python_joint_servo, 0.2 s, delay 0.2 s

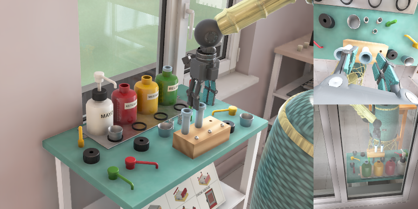R joints 147 27 41 121 -50 -59 61, 587 -87 158, 0 -1 -100, 0 -100 1, 52. Torso joints 453. Camera -298 719 751, 72 -51 -46, -56 -83 5
arm.servo_j([2.558, 0.477, 0.724, 2.120, -0.878, -1.023, 1.057])
arm.gripper.move(0.052)
torso.move(0.453)

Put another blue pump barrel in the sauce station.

arm.servo_j([2.551, 0.471, 0.715, 2.126, -0.887, -1.006, 1.063])
